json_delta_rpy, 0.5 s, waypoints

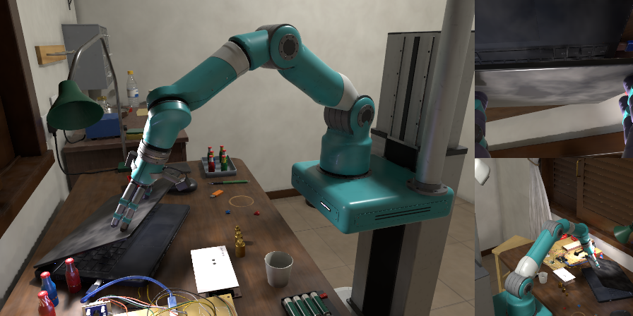R 613 98 123, 37 -17 -91, 40 91 0, 106, tips 0 -63 122, 10 63 123, -10 62 123. Camera 567 755 448, -25 -91 -33, -96 27 -1

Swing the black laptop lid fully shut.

{"arm": {"position": {"x": -17.3, "y": 7.9, "z": -66.3}, "rotation": {"roll": 5.0, "pitch": 10.5, "yaw": 0.5}, "index": {"index_x": 0.0, "index_y": -0.3, "index_z": 0.1}}}
